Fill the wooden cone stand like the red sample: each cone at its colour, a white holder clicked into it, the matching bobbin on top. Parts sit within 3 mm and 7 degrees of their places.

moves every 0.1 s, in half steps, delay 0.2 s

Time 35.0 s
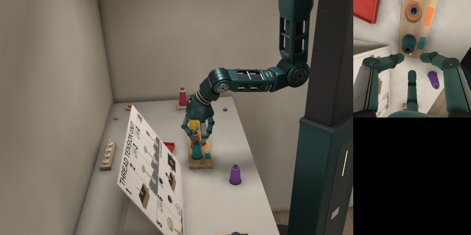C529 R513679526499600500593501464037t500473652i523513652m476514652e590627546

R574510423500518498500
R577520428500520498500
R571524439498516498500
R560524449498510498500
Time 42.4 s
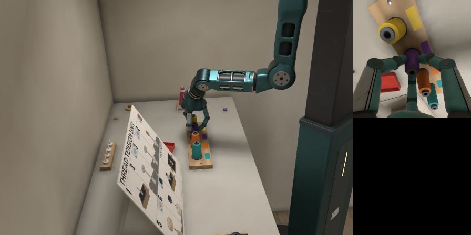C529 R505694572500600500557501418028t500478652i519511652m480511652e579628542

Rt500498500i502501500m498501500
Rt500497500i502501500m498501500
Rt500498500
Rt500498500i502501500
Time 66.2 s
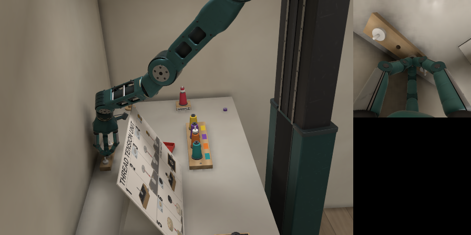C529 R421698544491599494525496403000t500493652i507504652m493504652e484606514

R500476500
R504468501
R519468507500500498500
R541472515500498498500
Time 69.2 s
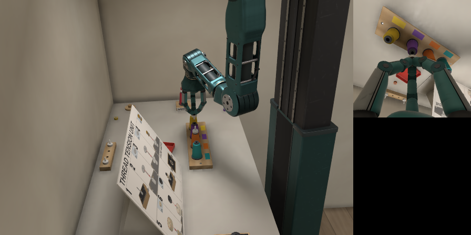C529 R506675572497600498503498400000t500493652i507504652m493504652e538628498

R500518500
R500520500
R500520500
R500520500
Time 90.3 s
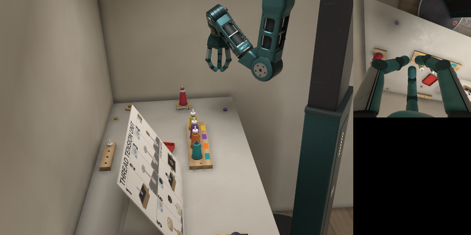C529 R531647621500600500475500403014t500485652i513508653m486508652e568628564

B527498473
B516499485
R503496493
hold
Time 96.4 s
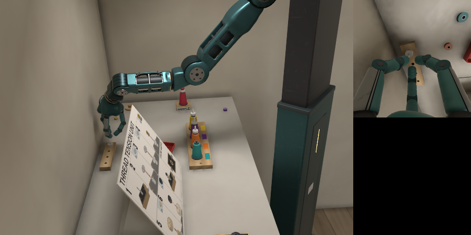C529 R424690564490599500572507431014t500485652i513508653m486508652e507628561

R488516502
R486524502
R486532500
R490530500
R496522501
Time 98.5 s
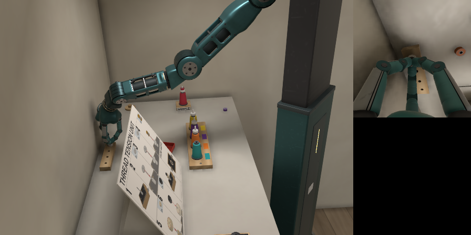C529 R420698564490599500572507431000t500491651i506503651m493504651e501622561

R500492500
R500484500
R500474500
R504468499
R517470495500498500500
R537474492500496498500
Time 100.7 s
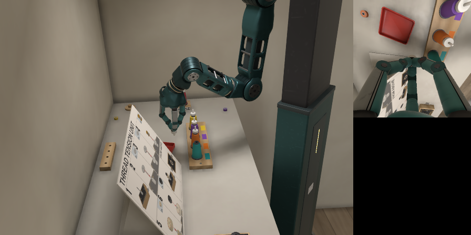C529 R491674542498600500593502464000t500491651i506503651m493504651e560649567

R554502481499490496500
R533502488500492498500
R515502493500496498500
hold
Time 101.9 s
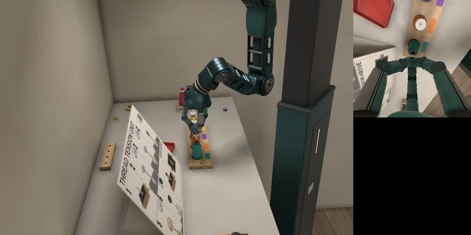C529 R506675537494600497596505472000t500491651i505503651m492504651e569649575

R500520498i485490489m517489488
R500520500i485490489m516489488
R500520502i485490489m516489488
R500524502i485490490m516489489
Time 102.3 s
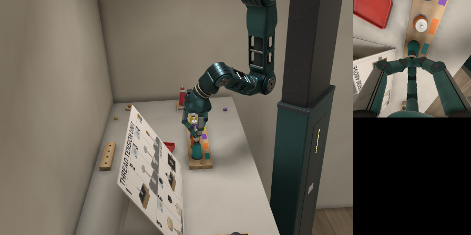C529 R506680537493600497596506472000t500491651i505503651m492504651e571648576

R500526500i485490490m516489489
R502528500i485490490m516489489
R502524500i485490490m516489489
Ri483490489
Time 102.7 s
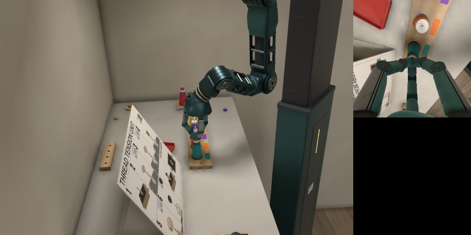C529 R506683537493600497596506472000t500492651i505503651m493504651e572648577

hold
hold
R500510500t500507497i491495495m509495495
R500502500t500499500i499500500m501500500
R498502500i501500500m499500500
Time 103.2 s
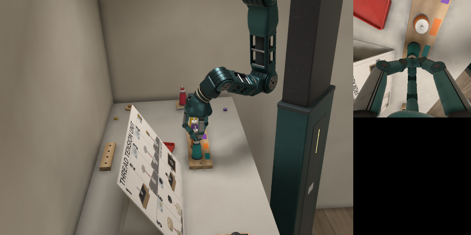C529 R506683537492600497596506472000t500491651i505503651m492504651e572648577

Rt500499500i501501500m499501500
Rt500498500i501501500m499501500
Rt500497500i502501500m498501500
Ri503501500m498501500
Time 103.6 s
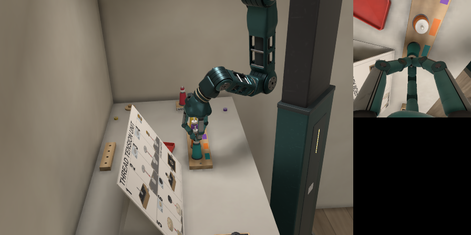C529 R506682537493600497596506472003t500489652i507504651m491505651e572648577

Rt500499500m498501500
Rm498501500
Rt500501500i502501501m498501501
Ri503501501m498501501
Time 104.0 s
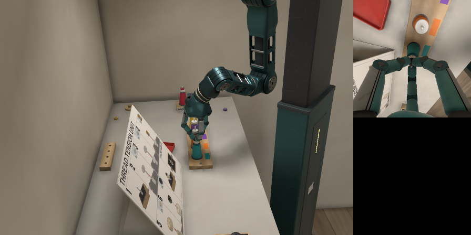C529 R506683537493600497596506472006t500487651i508505650m490506651e572648577

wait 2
R500496500t500494500i510506502m492504501
R500490500t500489501i515509502m487508501
R500484500i514508502m490506501
R500480500i505503501m496502501
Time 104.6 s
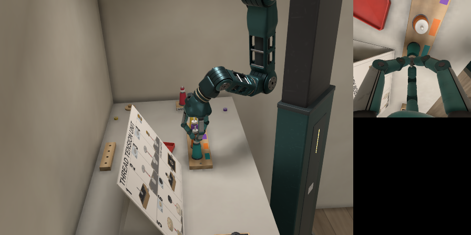C529 R506682537493600497596506472021t500482652i516510652m483510652e571648577

R489476504t500498500
R469472511502500498500t500499500i498499500
R445474523502502498500
R425478535502504498500
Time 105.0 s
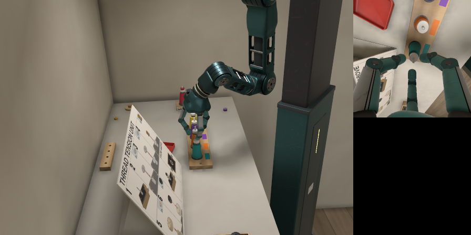C529 R502676539494600498596505472032t500477652i522512653m479512653e569649574

R413492549502508498500
R411508560502510498500
R414524567502508498500
R418532569502508498500
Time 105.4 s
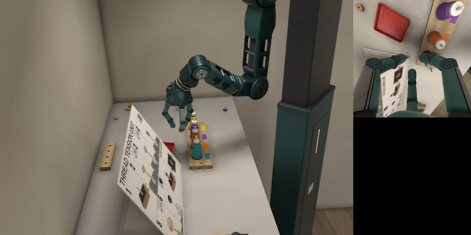C529 R486675548496600498595503467031t500477652i521512653m479512653e559649567

R422540568502510498500
R424546566502510498500
R424552564502510500500
R427554561502512500500
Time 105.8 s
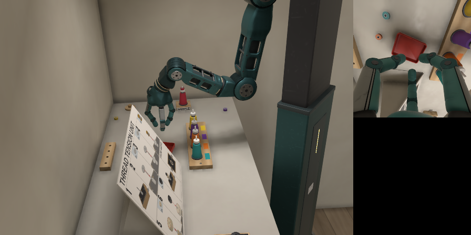C529 R470683563499600499592500461031t500477652i521512653m479512653e548647566

R437552557502512500500
R445548548500510500500
R461538533500506502500
R477526520
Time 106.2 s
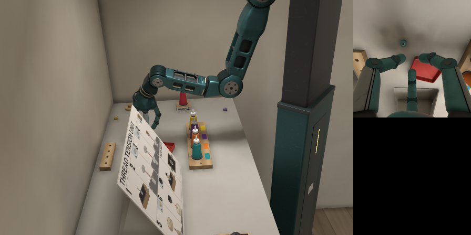C529 R455695576501600499589499454031t500476652i521512653m479512653e537645568

R491514508502502502500
hold
hold
hold
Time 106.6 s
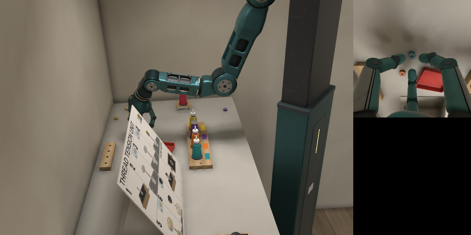C529 R453697578500600500588500453031t500476652i521512653m479512653e534644569

R500500500
hold
R500506500
R500516502
R500526502
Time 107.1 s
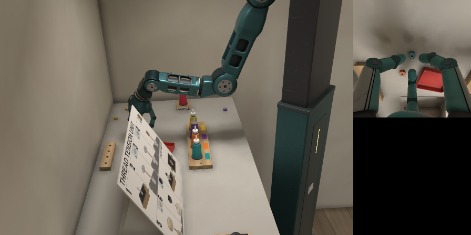C529 R453698578500600500588500453031t500476652i521512653m479512653e534644569

R500534502
R500534500
R500526500
R500514500
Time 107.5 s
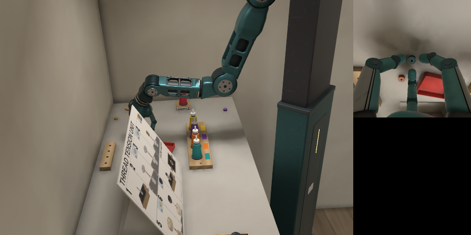C529 R453705578500600500588500453031t500476652i521512653m479512653e534644569

hold
hold
Rt500503500i497498500m503498500
Rt500505500i495497500m505497500
R500504500t500505500
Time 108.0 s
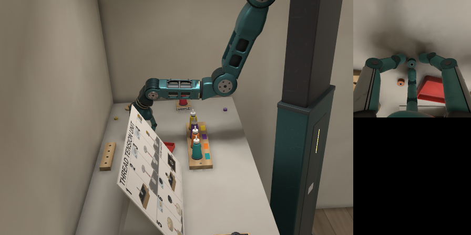C529 R453705578500600500588500453028t500478652i520511653m480511653e534644569

Rt500505500i495497500m505497500
Rt500504499i495497498m505497498
Rt500509496i488493494m512493494
Rt500513493i484491490m517490490
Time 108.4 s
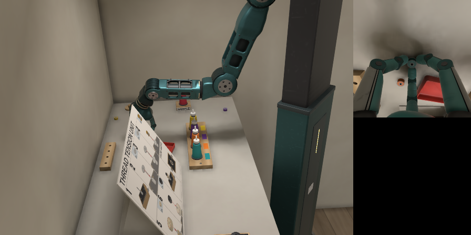C529 R453705578500600500588500453017t500483652i514508652m485509652e534644569

Rt500511495i487492493m515491492
Rm514492492
Rt500511495
hold
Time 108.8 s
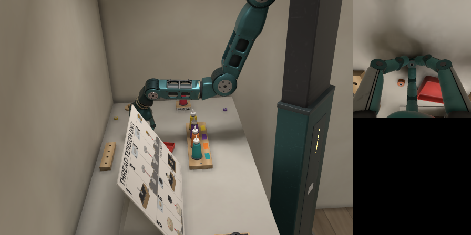C529 R453706578500600500588500453015t500484652i513508651m486508652e534644569

R502500500t500510495
R502490498
R505478495
R517468483500498500500
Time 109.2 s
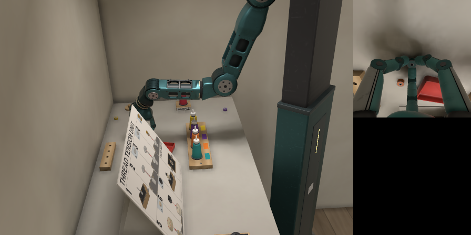C529 R453704578500600500588500453015t500484652i513508651m486508652e534644569

R533462468i489493494m513492493
R549456453500496500500
R560450445500492500500
R567448440500488500500
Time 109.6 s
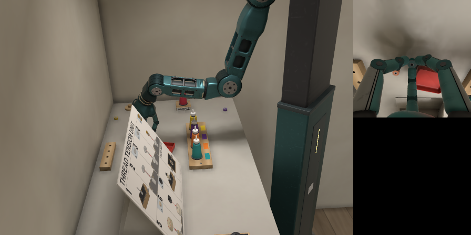C529 R459697572500600500589500454015t500484652i513508651m486508652e541646567

R569448440500488498500
R572450443498488498500
R574450445498488498500
R578456446500490498500
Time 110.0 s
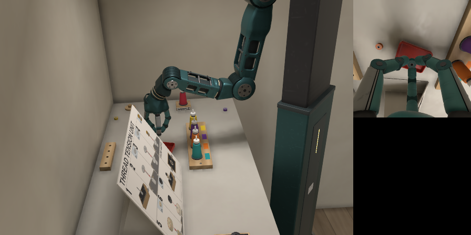C529 R474686559499600500592501462015t500484652i513508651m486508652e552648566

R580462446500492498500
R584468445500494498500
R582474446500494498500m513491493
R576484449500494498500m513491493
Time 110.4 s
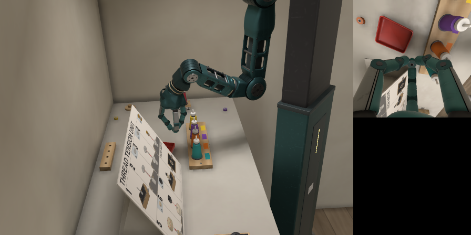C529 R493677546499600500595501468015t500484652i513508651m486508652e561649568

R565490454500492498500m513491493
R545494468m512491493
R529500479i489493494m512491492
R512502490i489493494m512491492
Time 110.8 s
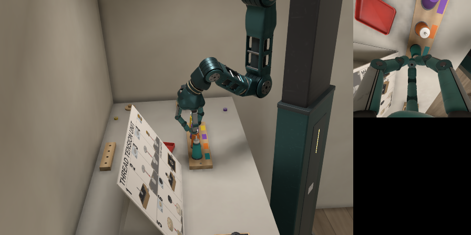C529 R505675538499600501596501472015t500484652i513508651m486508652e566649571

Ri490493494m512491493
R500500500498498498500i489493494m512491493
Rt500511495i488493494m513491493
Rm513490493
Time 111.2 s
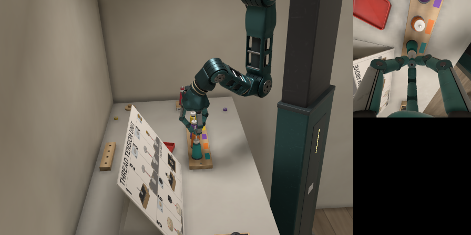C529 R506675537500600500596500472015t500484652i513508651m486508651e566649571

Rm513490492
R500504498t500510495i489493493m512490492
R500510498i490493494m512491493
R500512500t500509495m511491493
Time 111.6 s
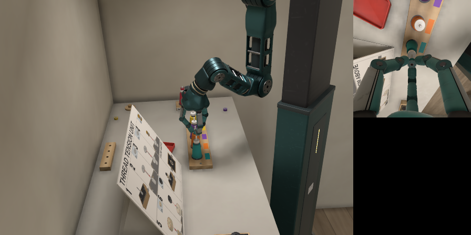C529 R506676537500600500596500473015t500484652i513508651m486508652e566649571

R500512500m511491493
R502512500m511491493
R502512500t500511495i488492493m513490492
R500512500t500512494i487492492m514489491
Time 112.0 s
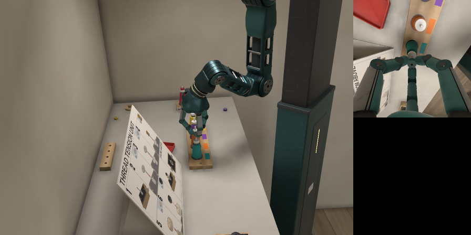C529 R506678537500600500596500473015t500484651i513508651m486508652e567649572

R500512500i486491492m515489490
R500512500500502500500i487491492m515489490
R500512500i487491492m515489491
R500510500t500513494i486491492m515488491
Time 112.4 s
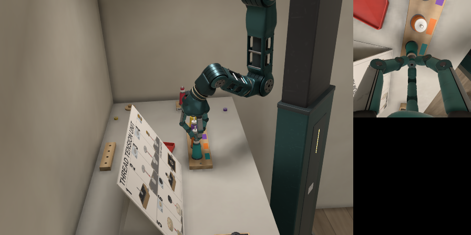C529 R506681537500600500596500472015t500484651i513508651m486508651e568649573

R500510500t500510496i489493494m511491493
Rt500503499i496498498m504497498
R500504500t500499500i501500500m499500500
Rt500499500i501501500
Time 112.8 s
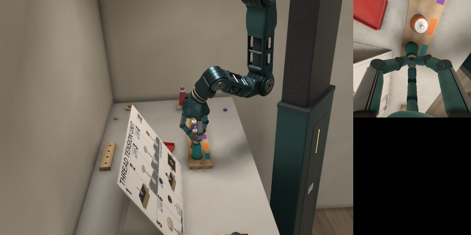C529 R506683537500600500596500472017t500483652i514508652m485509652e568649574

Rt500498500i501501500m499501500
Rt500498500i502501500m498501500
Rt500496500i503502500m497502500
hold
Ri503502500m497502500
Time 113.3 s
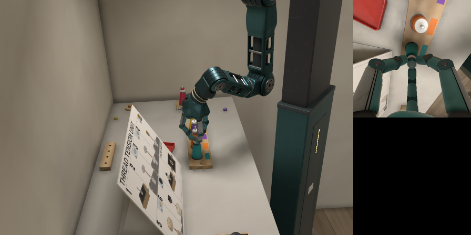C529 R506683537500600500596500472022t500480652i516509652m483510652e568649574

Rt500498500
Ri502501501
Ri502501501
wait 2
R500494500t500499501m499500501
R500490500
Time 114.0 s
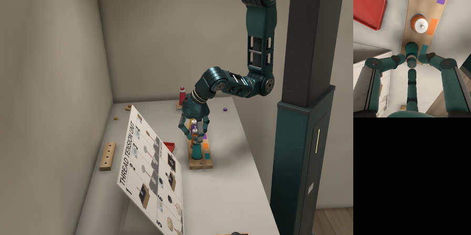C529 R506683537500600500596500472030t500477652i520512652m480511652e568649574

R500484500
R496480501
R483482507
R468486514
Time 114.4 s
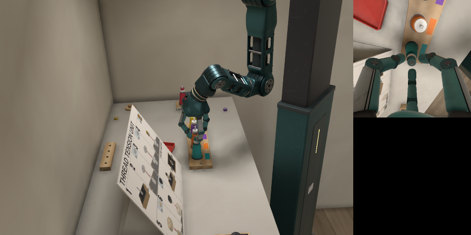C529 R505679537500600500596500472031t500476653i520512652m479512653e567649573

R447492521
R426498529
R411506535
R405510536500502502500
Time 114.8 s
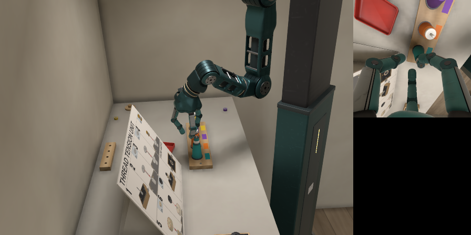C529 R493678542501600500596499472031t500476653i520512652m479512653e562649568

R403516537
R405522536
R409532536
R411540535
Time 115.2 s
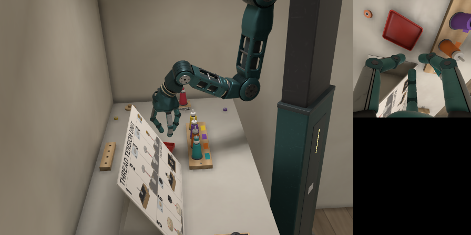C529 R475681549500600499596499471031t500476653i520512652m479512653e550648564

R413544537502502502500
R415544539500506502500
R425542535500506502500
R438538529500504502500
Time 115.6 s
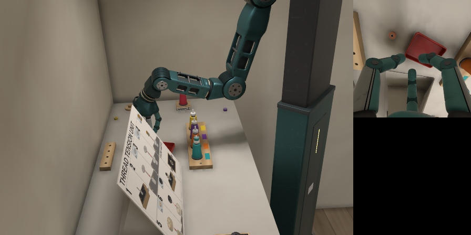C529 R457690557501600500595499469031t500476653i520512652m479512653e537645564

R457530520
R475520510500502502500
R489510504
hold
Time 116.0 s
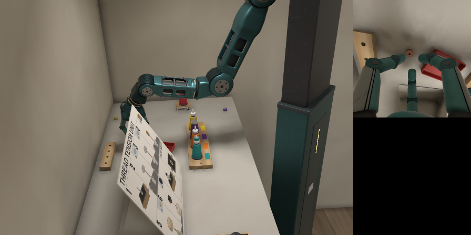C529 R447696562501600500595499467031t500476653i520512652m479512653e529641565

hold
hold
R500510500
R500522500
R500532500
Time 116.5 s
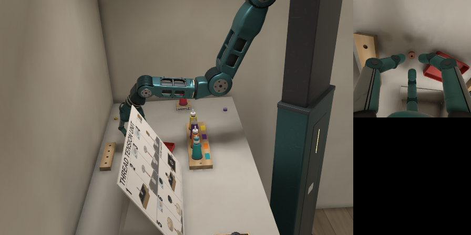C529 R446698562500600500594500467031t500476653i520512652m479512653e528641565

R502536500
R502530500
R500520500
R500510500
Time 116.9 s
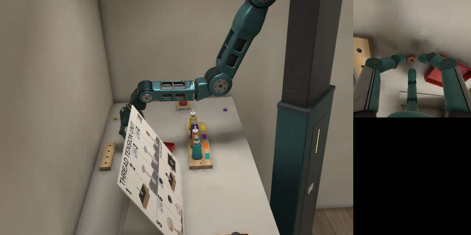C529 R446704562500600500594500467031t500476653i520512652m479512653e528641565

hold
Rt500504500i498499500m503498500
R500504500t500506500i496498500m505497500
Rt500506500i496497500
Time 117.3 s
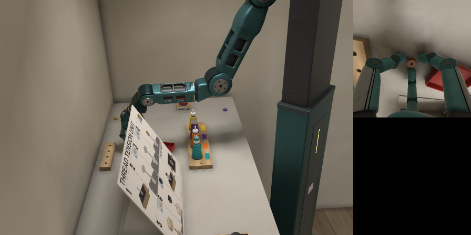C529 R446705562500600500594500467030t500477653i520512653m480512653e528641565

Rt500504500i496497500m504498500
Rt500504498i495497498m505497498
Rt500510496i489493494m512493494
Rt500512494i486492492m514492492
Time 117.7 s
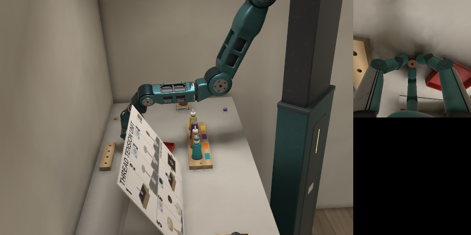C529 R446706562500600500594500467017t500483652i515509652m485508652e528641565

Rt500511495
Rt500510496i488493494
hold
hold
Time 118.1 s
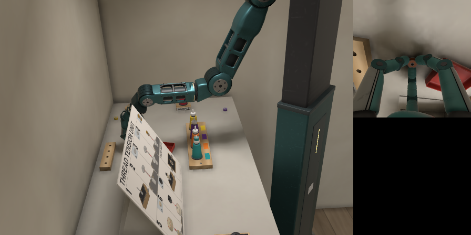C529 R446706562500600500594500467015t500484652i514508651m487508651e528641565

R504490499m512493494
R510478498500502500500t500509496i489494495m511494495
R526462498500506500500t500508496i490494495m510494495
R548454494500508500500t500507496i491495495m509495495
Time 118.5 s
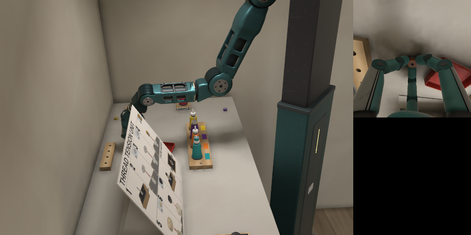C529 R447704562500600500594500467015t500484652i514508652m486508652e529642565

R570444492500510500500t500506497i492495496m508496496
R583438490500510500500i493496496
R591436489500508498500t500507497i491495496m509495496
R593438488t500508497i490494495m509495495
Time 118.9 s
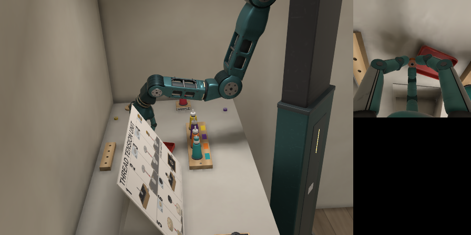C529 R460692561499600500592501460016t500484652i514508652m486508652e541646565

R595444488m510495495
R599450487500502498500
R603458487500510498500i491495496m509495496
R605468486500518498500t500507497i492495496m508496496
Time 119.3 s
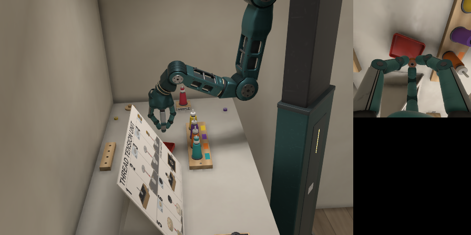C529 R483679557499600500591501458015t500484652i514508652m486508652e556649567

R597480488500524498500t500506497i493496496
R585488488500524498500t500505498i494496497m507497497
R561496492502520498500m506497497
R537500494502514498500
